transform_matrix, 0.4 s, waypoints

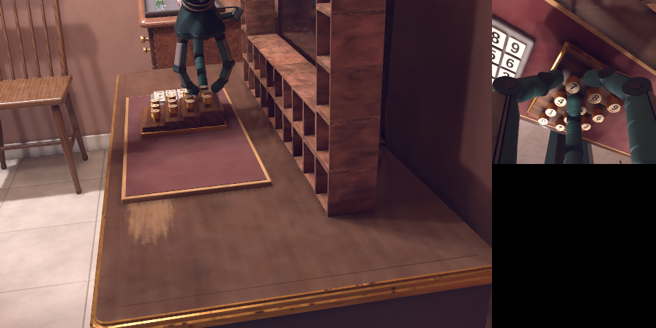R 425 -233 832, 0 0 -100, -77 -63 0, 28, tips 0 -22 152, 19 11 152, -19 11 152. Base. Camera -482 -825 1143, 80 45 -41, 47 -88 -5
matrix: 0.632 -0.775 0.004 0.425 -0.775 -0.632 -0.002 -0.233 0.004 -0.002 -1.000 0.832; gripper: 0.028; thumb: 0.000 -0.022 0.152; index: 0.019 0.011 0.152; middle: -0.019 0.011 0.152
base: 0.000 0.000 0.000

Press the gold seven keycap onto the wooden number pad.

matrix: 0.632 -0.775 0.004 0.420 -0.775 -0.632 -0.002 -0.224 0.004 -0.002 -1.000 0.872; thumb: 0.000 -0.023 0.153; index: 0.019 0.012 0.152; middle: -0.019 0.012 0.153
